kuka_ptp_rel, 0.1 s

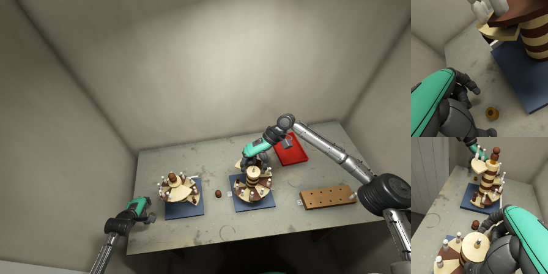R joints 88 23 -70 67 115 -84 -28, 510 -1 1039, -39 6 -92, 17 98 -1, 34, tips 15 14 124, 15 80 125, 6 45 63, -10 43 56, -22 42 51. L joints 102 95 -110 106 78 -41 17, 467 449 899, 0 -5 -100, -100 0 0, 42, tips 16 -8 124, 15 -85 125, 6 -44 74, -10 -40 66, -22 -39 59. Torso joints 260. Base. Camera 158 139 1741, 62 2 -79, -11 -99 -12

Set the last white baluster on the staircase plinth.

R: PTP_REL {A1 0.91, A2 -0.25, A3 0.51, A4 -0.29, A5 0.23, A6 -0.88, A7 0.66}
R: GRIP(42.2)
R: SET_middle({middle_x 0.0, middle_y -0.2, middle_z 1.3})
R: SET_ring({ring_x 0.0, ring_y -1.2, ring_z 4.2})
R: SET_little({little_x -0.1, little_y -1.2, little_z 1.1})
L: GRIP(42.0)
